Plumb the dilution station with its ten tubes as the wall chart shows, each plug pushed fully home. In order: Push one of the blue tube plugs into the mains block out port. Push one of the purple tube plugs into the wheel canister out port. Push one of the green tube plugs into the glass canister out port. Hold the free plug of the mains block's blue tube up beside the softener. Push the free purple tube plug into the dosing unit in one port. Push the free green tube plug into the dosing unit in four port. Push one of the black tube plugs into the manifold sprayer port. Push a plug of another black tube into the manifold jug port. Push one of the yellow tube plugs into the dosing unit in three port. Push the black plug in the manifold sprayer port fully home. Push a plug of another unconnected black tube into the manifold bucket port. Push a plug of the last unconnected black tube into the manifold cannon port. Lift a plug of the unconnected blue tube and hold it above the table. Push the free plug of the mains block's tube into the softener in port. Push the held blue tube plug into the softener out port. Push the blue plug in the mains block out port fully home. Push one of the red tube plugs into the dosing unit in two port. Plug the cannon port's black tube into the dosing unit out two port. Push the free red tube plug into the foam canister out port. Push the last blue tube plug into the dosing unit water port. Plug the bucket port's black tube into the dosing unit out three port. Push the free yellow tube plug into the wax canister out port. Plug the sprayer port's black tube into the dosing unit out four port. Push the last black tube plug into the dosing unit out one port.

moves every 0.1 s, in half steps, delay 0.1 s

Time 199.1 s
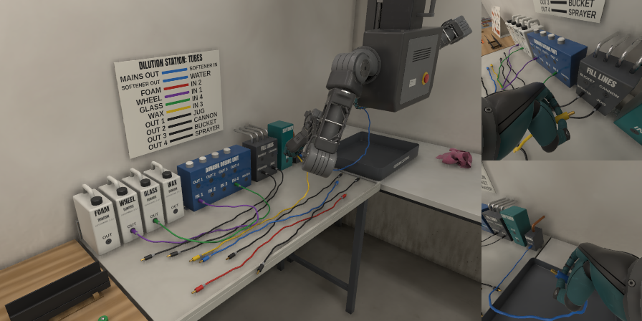C523 R658628718485589456425519564002t520536606i518559608m506546563r490544556e746529687 L556656631507587548590474535002t519466606i518443607m507455562r490456555e564619528

L440500466499466492500e503498492
L431500463499470494500e496492486
L425500458499474494500e490488479
L414500451500480496500e483480472
L408500448498484496500e480474468
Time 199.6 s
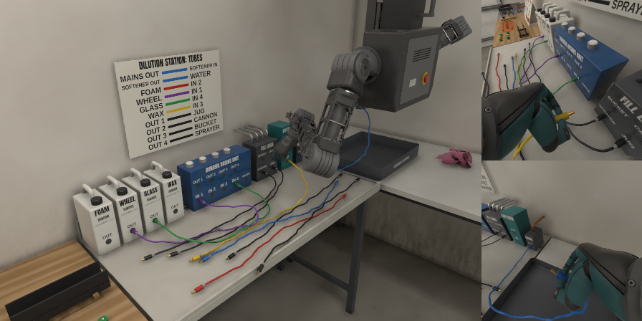C523 R658628718485589456425519564002t520536606i518559608m506546563r490544556e746529687 L539657622499587549574468559002t519465606i518443608m507455562r490457556e563618524

L406504448498486498500e478472468
L408512450500488498500e481474470
L412528452500492498500e485478474
L416542455500494500500e490482479
L425560458500496500500t501491496i502509495m500500501e492488485
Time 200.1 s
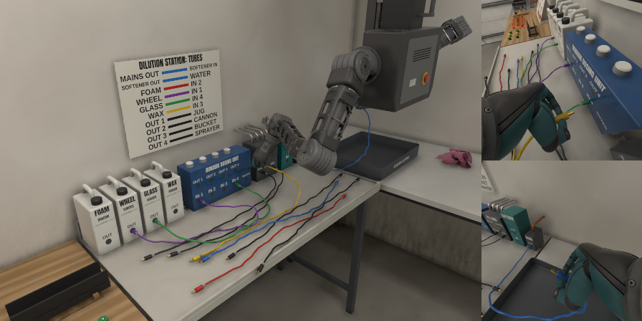C523 R658628718485589456425519564002t520536606i518559608m506546563r490544556e746529687 L514660609496588548565466568002t519465606i518443608m507455562r490457556e558611516

L431572459t501489495i503511493e495492492
L433580461t501486493i503513492e496498500
L434580465t501485492i501515490e493502509
L439574475t502483490i500517488e492508517
L446562486t503481489i504518487e489510527
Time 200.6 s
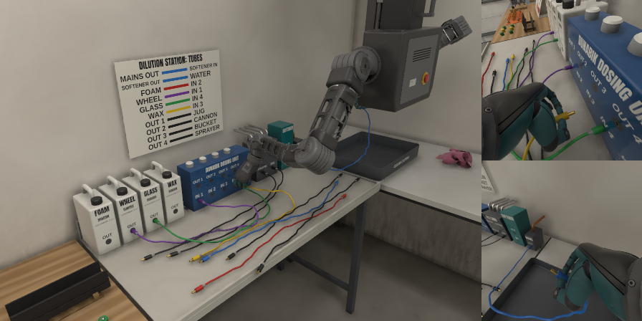C523 R658628718485589456425519564002t520536606i518559608m506546563r490544556e746529687 L497677600495588548564466569001t519465605i520443607m507455563r490457556e557610515

L458544503
L470526515
L483512514i504518488
Lt502483491i504516489
Lt501488494i503513492m500500499r500499499
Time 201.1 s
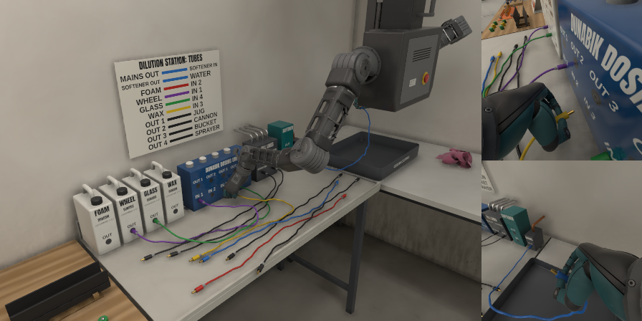C523 R658628719485589456425519564002t520536606i518559608m506546563r490544556e746529687 L485689599495588548564466569001t520465605i519443607m507455563r490457556e554613522

Lt500492497i502509495
Lt500493497i502508495
hold
Lr500501501
hold
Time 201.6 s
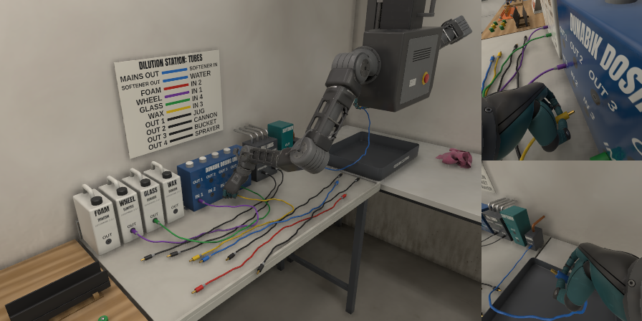C523 R658628718485589456425519564002t520536606i518559608m506546563r490544556e746529687 L485689599495588548564466569002t519466606i519443607m507455562r490456555e554613522

hold
hold
hold
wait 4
L496500504502504500500
L493502511504508502500
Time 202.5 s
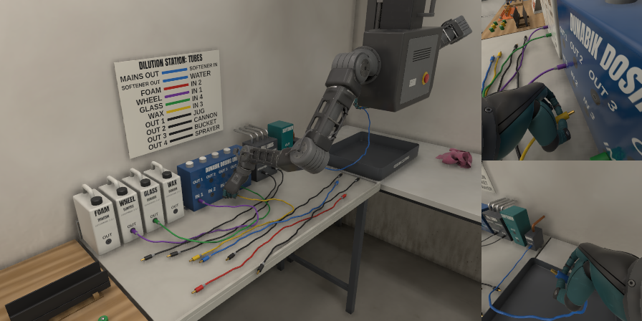C523 R658628718485589456425519564002t520536606i518559608m506546563r490544556e746529687 L485689600495588548564466569002t519466606i519443607m507455562r490457556e554613522

L491502513504510504500
L492502515504512504500
L489502513502510504500
L487502511502506502500
L489500513
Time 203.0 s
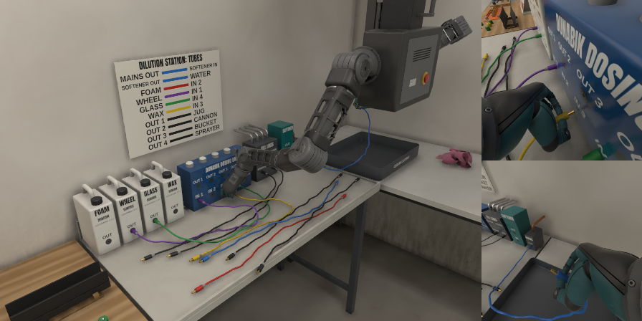C523 R658628718485589456425519564002t520536606i518559608m506546563r490544556e746529687 L482690603497586551571466562002t519466606i519443607m507455562r490457556e553612523

L489500513
hold
hold
Lt501491496i501509495m500500501
Lt501492496i501508495
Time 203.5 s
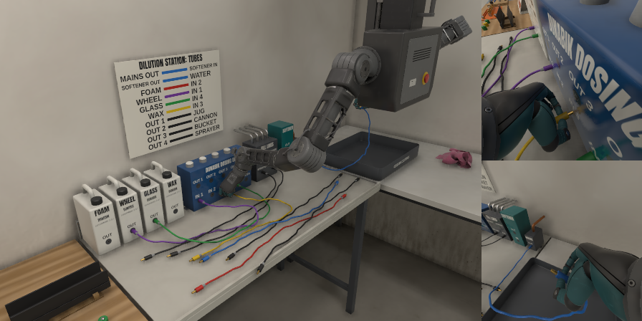C523 R658628718485589456425519564002t520536606i518559608m506546563r490544556e746529687 L481690605498586551571465561002t519466606i519442607m507455562r490457556e552613526

Lt501489495i502510494
Lt501491496i502509495
Lt501489494i501511493
Lt501487493i501514491
L498498502t501488494i502512493
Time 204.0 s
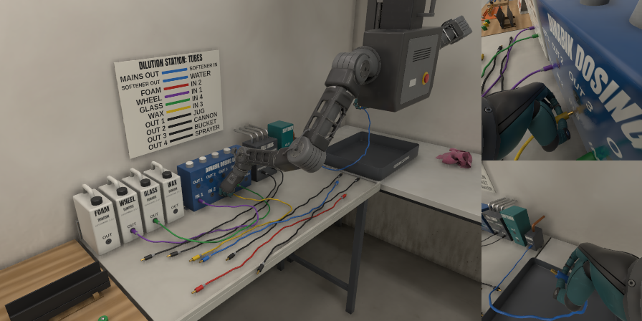C523 R658628718485589456425519564002t520536606i518559608m506546563r490544556e746529687 L481690605498586551571465561001t519465606i518443607m507455563r490457556e552613526

L496496502t501491496i502509495m500500499
L492490503t501492497i502508496
L489486507t501490495i502510494
L485486514t501488494i502513492m500500501
L484490520t501486492i502515490
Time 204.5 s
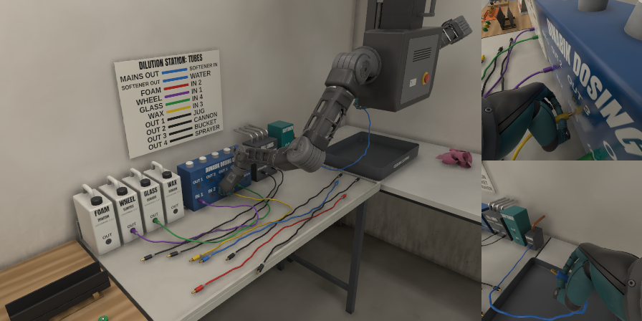C523 R658629718485589456425519564002t520536606i518559608m506546563r490544556e746529687 L480689605498586551571465562002t519465606i520442608m507455562r490457556e552613526

L482492522t503484491i502517488
L485490524t504482490i502519486
L484490522502502502500t505482489
L483488524
L481486526
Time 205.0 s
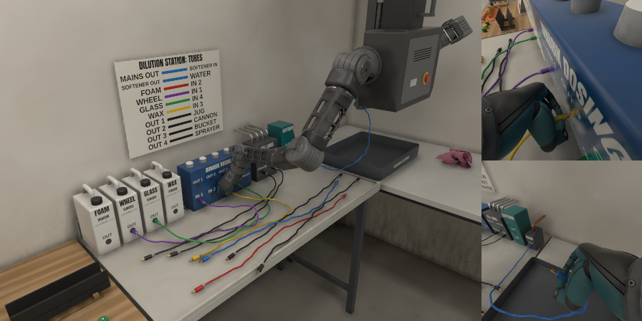C523 R658629718485589456425519564002t520536606i518559608m506546563r490544556e746529687 L479689607498586550571466562001t516465605i518442608m507455563r490457556e550613528

Lt504481489
L483486524
hold
hold
L488486517
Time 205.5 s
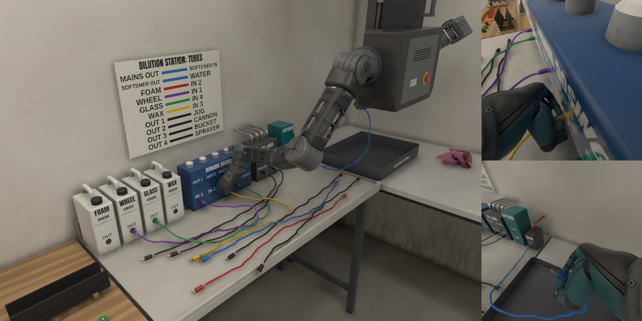C523 R658629718485589456425519564002t520536606i518559608m506546563r490544556e746529687 L478688608498586550571466562001t515464605i518441608m507455563r490457556e550614530

hold
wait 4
Rt501509495i502491495
hold
hold
hold
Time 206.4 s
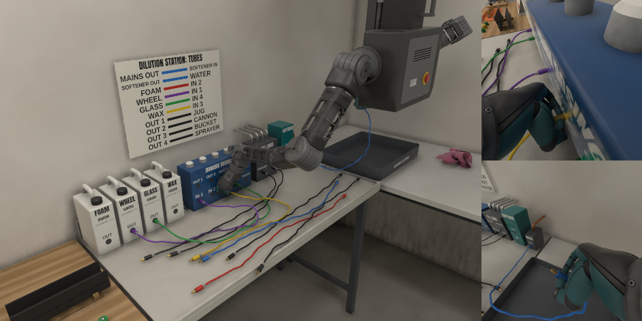C523 R658629718485589456425519564001t520536606i519559608m506546563r490544556e746529687 L478688608498586550570465562001t515464605i518441609m507455563r490457556e550614530

hold
hold
hold
hold
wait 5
L495492509t503487493i503515491
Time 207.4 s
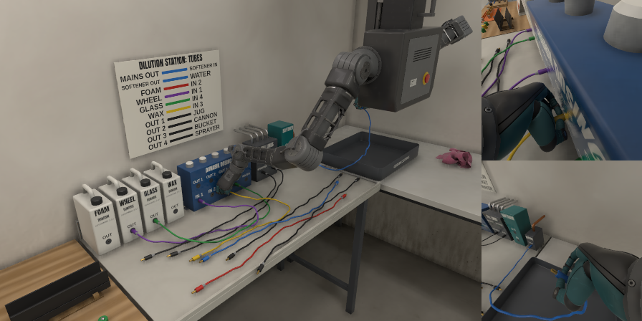C523 R658629718485589456425519564001t520536606i519559608m506546563r490544556e746529687 L478688608498586550570465562001t515464605i518441609m507455563r490457556e550614530

L500494500t501496498i501505498
L501488494t500501500i500499500e498490480
L505478487
L513466476t500503500i500498499
L527462471t500506500i499495499m500501503r500501503
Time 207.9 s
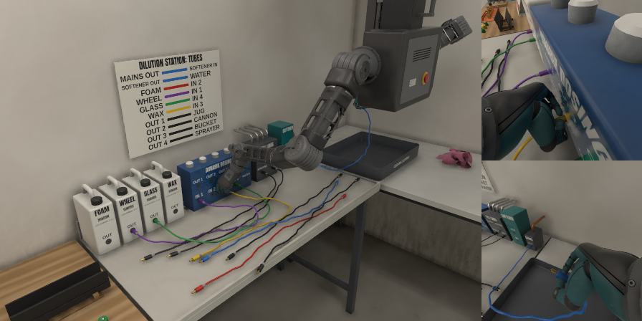C523 R658628718485589456425519564001t520536606i519559608m506546563r490544556e746529687 L478686607497586552571465561002t515464606i518440609m507455563r490457556e550612526

L545460485498498500500t501508501i499493499m500501506r500501505
L565466509t502506501r500501505
L575482542498496498500i500498500m499500506r500501506e519514504
L578496564498496496500m499500505r500501505e516528532
L575500578500496498500m500500505r500501504e519536548
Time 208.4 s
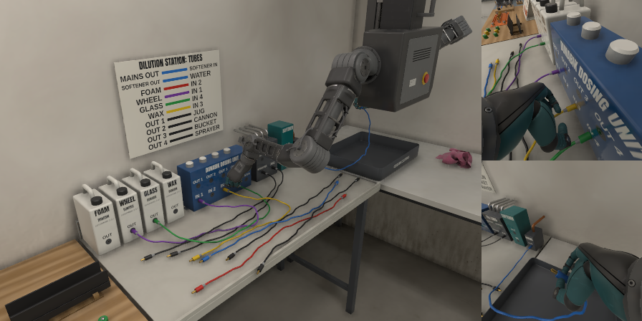C523 R658628718485589456425519564001t520536606i519559608m506546563r490544556e746529687 L491677606497586550570466563013t517472607i517433608m507456569r490458562e554611519

L577502578500496498500e524538554
L577502576498494498500e525536560
L575500576498494498500e523534562
L575500576498496498500e525530564
L575502572498496496500e527526565
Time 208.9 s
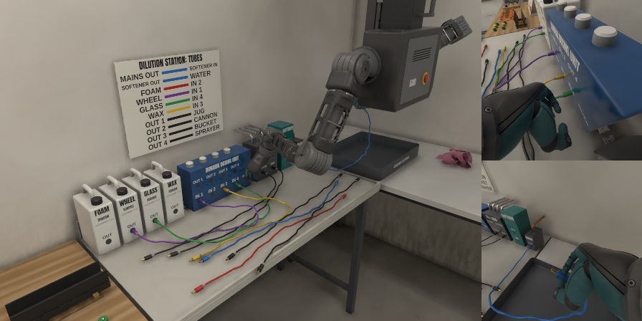C523 R658628718485589456425519564001t520536606i519559608m506546563r490544556e746529687 L511677626495587549566466567013t517473607i518433608m507456574r490459566e560620534

L560510566e523520562
L543518558500496498500e518516556
L525522543
L514520531
L506514515
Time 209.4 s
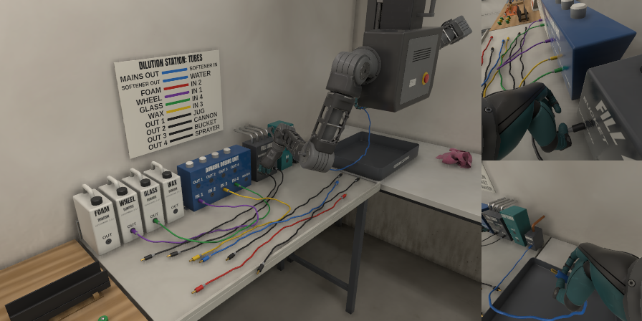C523 R658628718485589456425519564001t520536606i519559608m506546563r490544556e746529687 L525680642495587548564466569013t517473607i518433608m507456574r490459566e565625549

hold
hold
hold
hold
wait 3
L499510506
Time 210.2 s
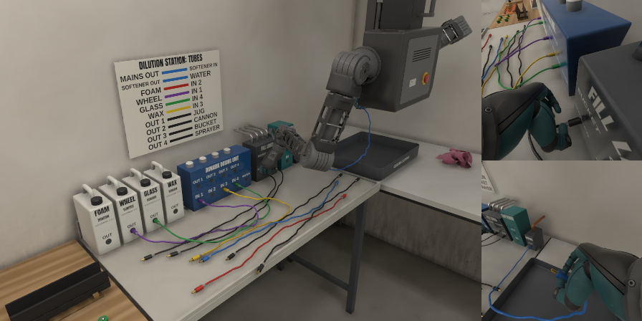C523 R658628718485589456425519564001t520536606i519559608m506546563r490544556e746529687 L526682644495587548564465569013t517473607i518433608m507456574r490459566e566626551

L497518512t500499500i500501500
L498522516
L496522515500500502500
L495522513
L497518512
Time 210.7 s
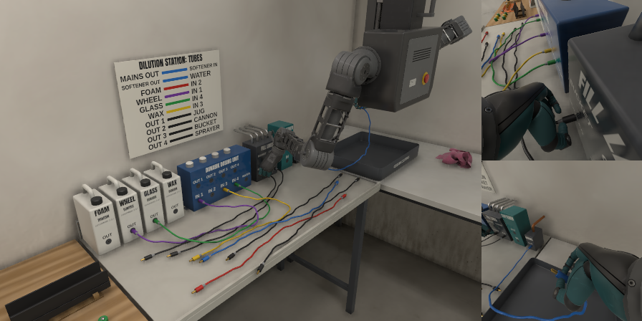C523 R658628718485589456425519564001t520536606i519559608m506546563r490544556e746529687 L525687648494587548564466569012t517472607i518434608m507456574r490459566e567626554

L499510508
hold
hold
Lt500496500i500505500
hold
Lt500496500i500505500
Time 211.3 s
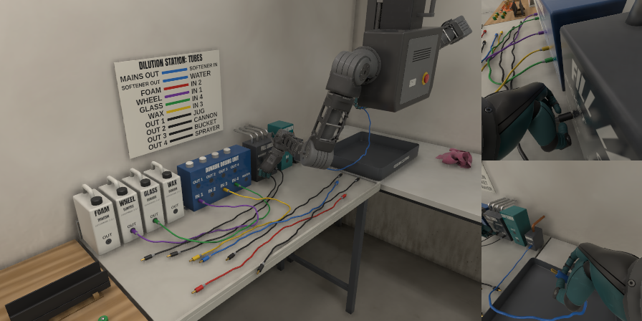C523 R658628718485589456425519564001t520536606i519559608m506546563r490544556e746529687 L525689649494587548564466569010t517471607i518435608m507456574r490459566e567626556

Li500505500
Lt500498500i500505500
Lt500498500i500503500
Lt501498498i501504498
Lt501490494i502511493m500500497r500500498
Lt502483489i504517488r500500497
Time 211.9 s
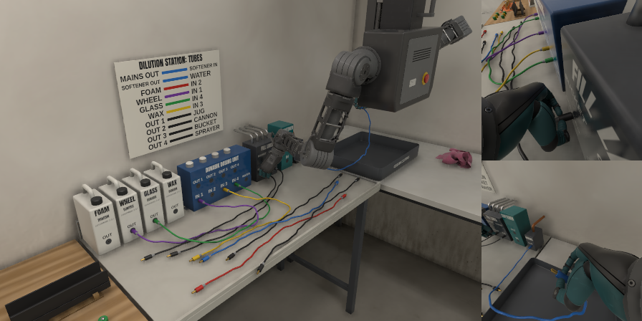C523 R658628718485589456425519564001t521536606i519559608m506546563r490544556e746529687 L525689649494587548564466569003t518467606i518442608m507456574r490459566e567626556

Lt502481489i504518487m500500497
Lt502480488i504520487m500500497r500500497
Rt499508496 Lm500500497r500500497
L498500500i504520487m500500497
Lt502480488m500500497r500500497
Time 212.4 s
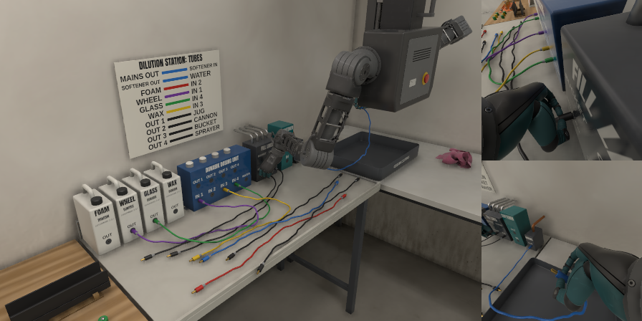C523 R658628718485589456425519564001t520536606i519559608m506546563r490544556e746529687 L525689649494587548564466569001t518465606i519443608m507456569r490459561e567626556

hold
Li504520486m500500497r500499497
hold
Lm500500497
Lm500499498r500499499
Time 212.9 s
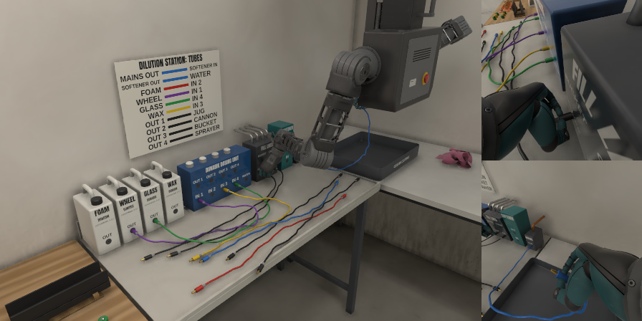C523 R658628718485589456425519564002t520536606i519559608m506546563r490544556e746529687 L525689649494587548564466569001t518465606i519443608m507456565r490459557e567626556

hold
L498496500
L494490501
L492486505
L489484511
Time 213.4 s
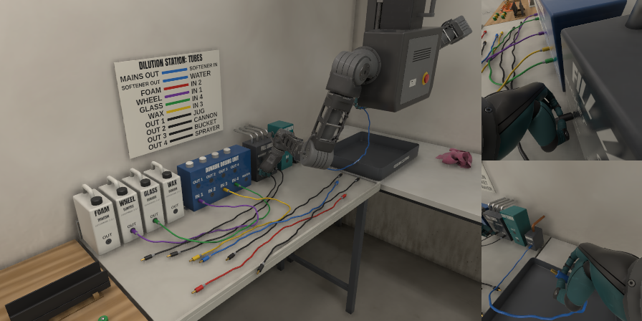C523 R658628718485589456425519564002t520536606i519559608m506546563r490544556e746529687 L525688649495587548564466569001t517465607i519443609m507455563r490458556e567626556

L487486513
L486488516
L482488518
L482488520
L480486522
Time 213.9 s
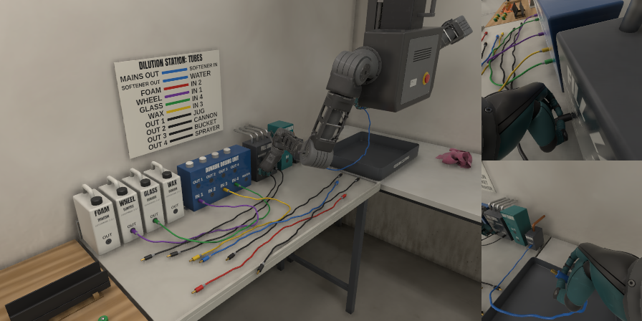C523 R658629718485589456425519564002t520536606i519559608m506546563r490544556e746529687 L524688649495588547564466569001t515465606i518443609m507455563r490458556e566626557

L478484523
L478484523
L480484522
hold
hold
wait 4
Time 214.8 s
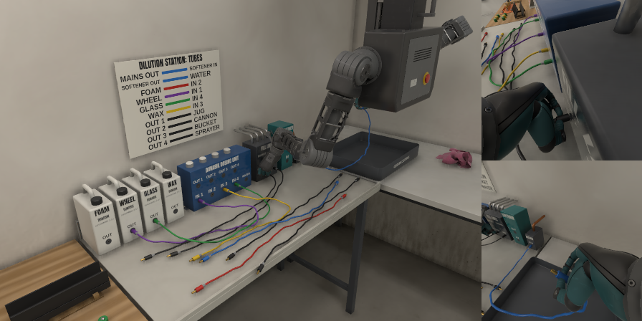C523 R658629718485589456425519564002t520536606i519559608m506546563r490544556e746529687 L524687650495588547563466570001t513464606i518442609m507455563r490458556e566626559

hold
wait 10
Rt501509496
hold
hold
hold
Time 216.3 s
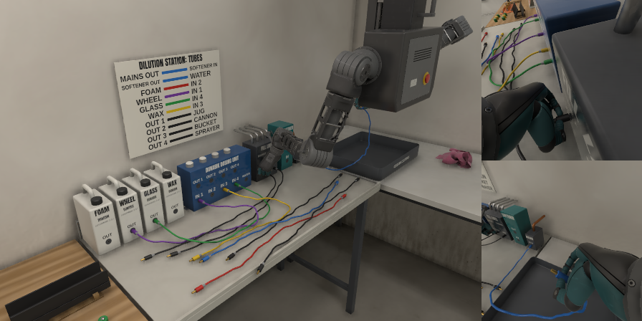C523 R658629718485589456425519564002t520536606i519559608m506546563r490544556e746529687 L524687650495588547563466570001t513464606i518442610m507455563r490458556e566626559

hold
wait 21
L482486518t507482489i504520485r500499499
L489490511t503491495i502511494
L496494500t500501500i500500501r500501500e497498488
L499490494t500503500i500498500r500501501
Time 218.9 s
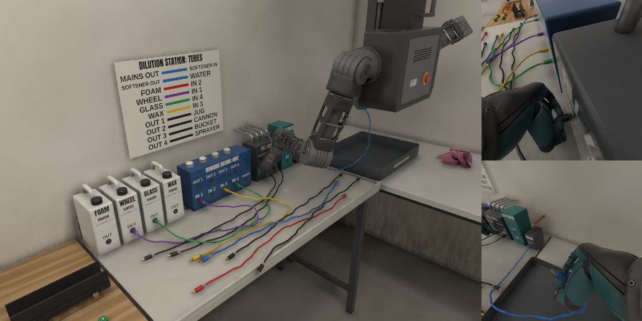C523 R658629718485589456425519564002t520536606i519559608m506546563r490544556e746529687 L524687650495588548564466569001t513464606i518442610m507455563r490457556e566626558

L503484490t500501500i500499500
L514470478t500502500i500497499
L523460471500504500500t502505500i499493499m500501505r500501504
L542462477500516504500t503505501m500502507r500501505
L561470489499526508500t504503500i500496498m500502508r500501505
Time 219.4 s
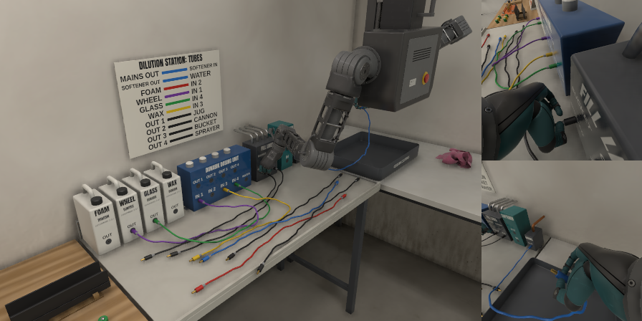C523 R658628718485589456425519564002t520536606i519559608m506546563r490544556e746529687 L526681646495587549565466568006t513468606i518438609m507455564r490458557e566626551

L575484502499534508500i500499499m500500506r500501505e502498466
L575494508499536508500t502500500r500501505e499496470
L573500508501538510500m499499502e499496474
L576500510501538510500
L576500510501538510500m500500501
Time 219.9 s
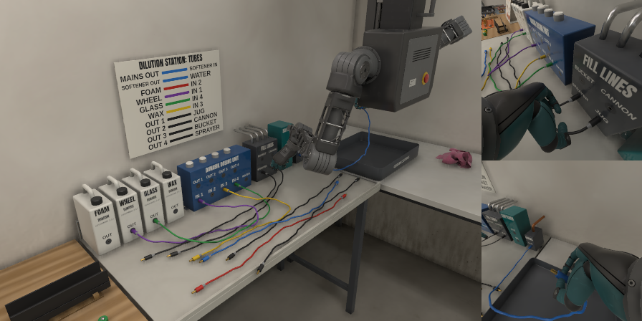C523 R658628718485589456425519564002t520536606i519559608m506546563r490544556e746529687 L544677645502587549584472546011t517471606i518434608m506456573r490460566e567625542

L575500508499538508500
L575500508499538508500
L573500508501538508500e495496491
L574500510501538510500e495496494
L573500508501538510500e498498498
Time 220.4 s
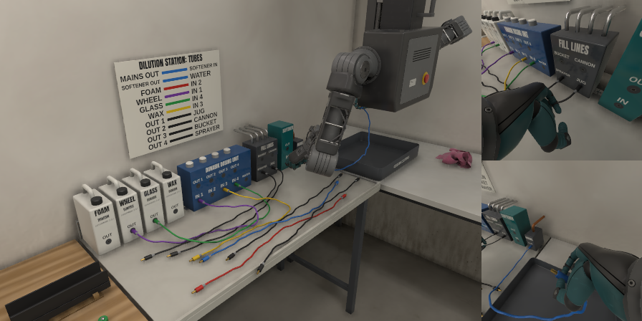C523 R658628718485589456425519564002t520536606i519559608m506546563r490544556e746529687 L563677647511588547596479518011t517471607i518434608m506456574r490460566e568624539

L578498509501536508500
L577498507501536508500
L577500507499538508500
L577502507499538510500e499502510
L578504509501538510500e497502512
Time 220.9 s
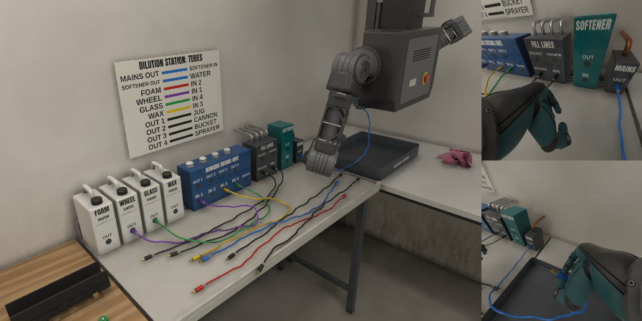C523 R658628718485589456425519564002t520536606i519559608m506546563r490544556e746529687 L586677648519589541597489480011t517471607i518434608m506456574r490460566e568625539

L577508507501538508500e502504514
L573518506499536508500e506504515
L569528506499532508500e508506519
L565540507501530506500
L559546505501528506500
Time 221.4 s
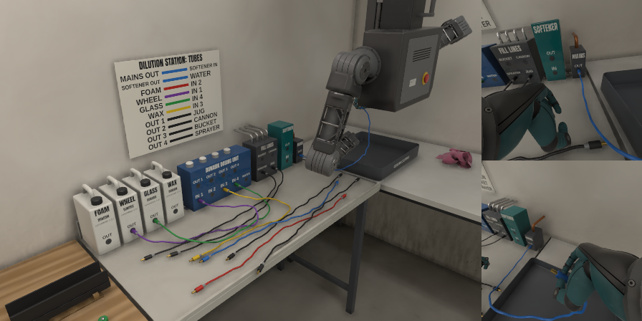C523 R658628718485589456425519564002t520536606i519559608m506546563r490544556e746529687 L606681650523591534586497450011t517471607i518434608m506456574r490460566e569626543

L545542505500524504500
L533532504500516502500
L516518502500508502500
L508506499
hold
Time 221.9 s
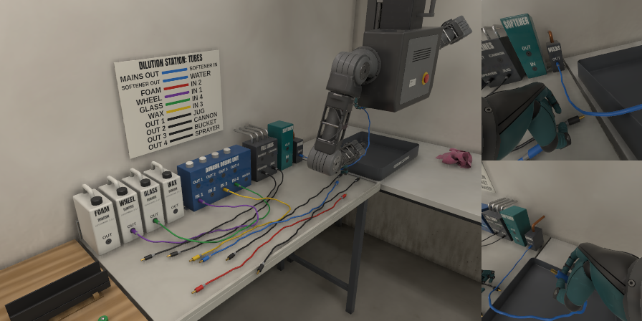C523 R658628718485589456425519564002t520536606i519559608m506546563r490544556e746529687 L617690651525592530576500435011t517471607i518434608m506456574r490460566e572627547

hold
hold
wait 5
L503510512500500498500
L507522523
L509530527
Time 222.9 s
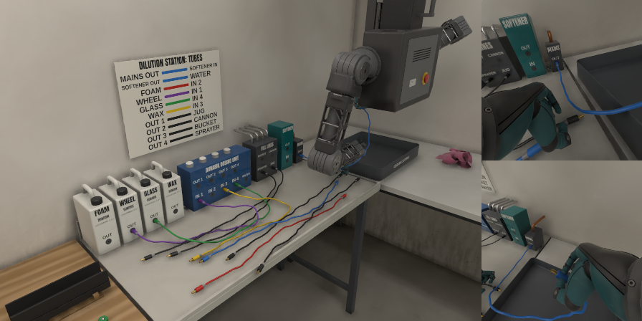C523 R658628718485589456425519564002t520536606i519559608m506546563r490544556e746529687 L617691651526592530576500435011t517471607i518434608m506456574r490460566e573627547

L508534521502500500500
L503534510e506502519
L500530504
L500518502
Lt500496501i500504501
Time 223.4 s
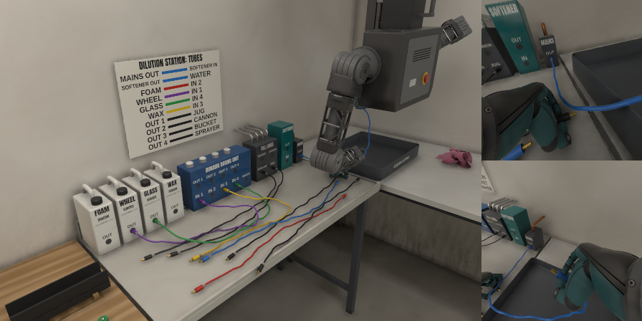C523 R658628718485589456425519564002t520536606i519559608m506546563r490544556e746529687 L619699656526591531576500435010t518471606i518435607m506456574r490460566e576628553

Li500504501
hold
Li500504501
Lt499498501i500504501
Lt499498501i500504501
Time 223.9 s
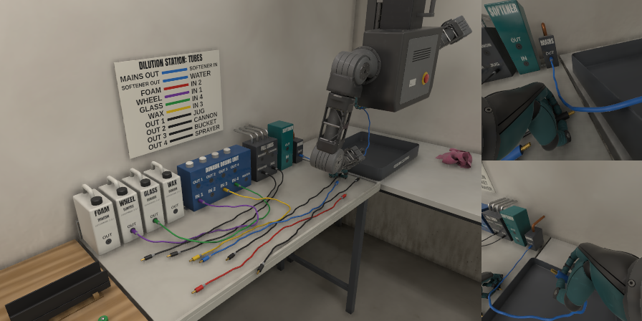C523 R657628718485589456425519564002t520536606i519559608m506546563r490544556e746529687 L619699656526591531576500435005t519467606i518439607m507456574r490460566e576628553

Lt499499499i500502499
Lt500490495i502509495m500500498r500500498
Rt501508497i501490494 Lt501483491i503515491m500500497r500500497
Lt501481490i503516490m500500497
L495510492t502481491i503517491m500500497r500500497
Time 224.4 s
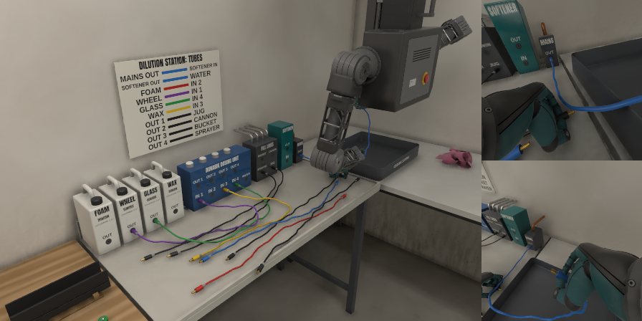C523 R658628718485589456425519564002t520536606i518559608m506546563r490544556e746529687 L619699656526591531576500435001t519465604i519442606m507456572r490460564e576628553

L484506482m500500497r500500497
L468500467m500500497
L459492456i503517490m500500497r500500497
L459478460
L469456477500498498500t501483490i503516489m500500497r500499497e464486468
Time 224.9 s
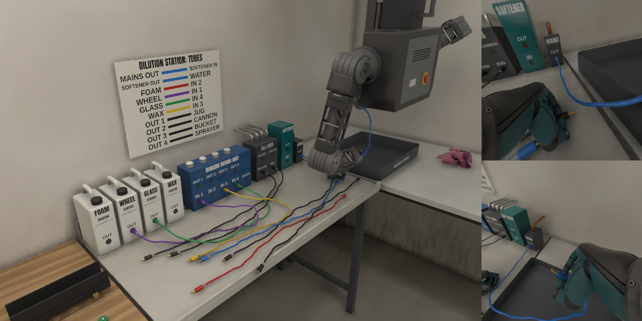C523 R658628718485589456425519564002t521536606i518559607m506546563r490544556e746529687 L614698651526592530576500435000t519464605i519442607m507456567r490460560e572627548

L477440489500492496500t501488493i502513492m500500497r500499497e471488479
L463432494500480496500t500492496i501509495
L447432492499470494500t501493497i500508496m500499498r500499498
L436442489499464490500t502491496i500509495
L434454489501462490500t502489494i502511494r500498500
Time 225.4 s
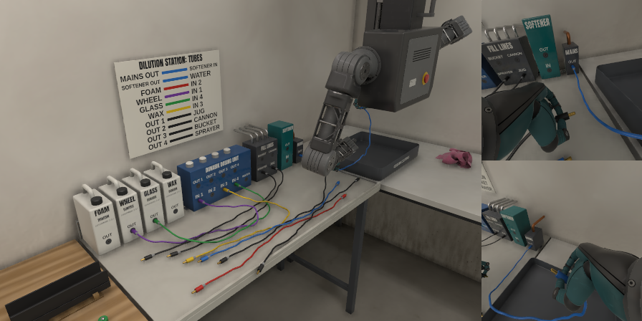C523 R658628718485589456425519564002t521536606i518559607m506546563r490544556e746529687 L604683647525591533584497445001t518465606i519442607m507456563r490459556e566624540

L435472491499462492500i502510494r500498500e494494487
L435484491499462492500t501491496i501508496
L433490491499462492500
L434494489499462490500t501492496
L436494489499462490500
